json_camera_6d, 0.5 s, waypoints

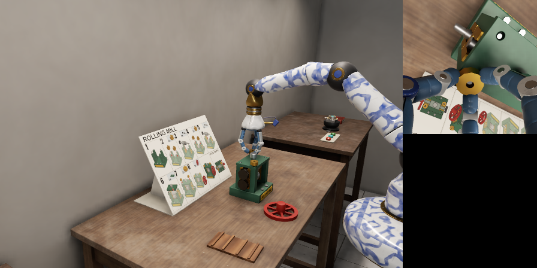R 206 66 1334, -2 97 23, -49 19 -85, 22, tips 0 -21 146, 18 10 146, -14 9 145. Base. Camera 1402, 1 -96 -28
{"arm": {"position": [0.206, 0.066, 1.334], "rotation": [0.869, 0.127, -0.478, -0.495, 0.191, -0.848], "gripper": 0.022, "thumb": [0.000, -0.021, 0.146], "index": [0.018, 0.010, 0.146], "middle": [-0.014, 0.009, 0.145]}, "base": [0.000, 0.000, 0.000]}

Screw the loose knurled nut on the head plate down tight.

{"arm": {"position": [0.206, 0.066, 1.336], "rotation": [-0.038, 0.223, -0.974, -0.999, -0.026, 0.033], "gripper": 0.008, "thumb": [0.000, -0.005, 0.139], "index": [-0.002, -0.002, 0.135], "middle": [0.003, -0.001, 0.135]}, "base": [0.000, 0.000, 0.000]}
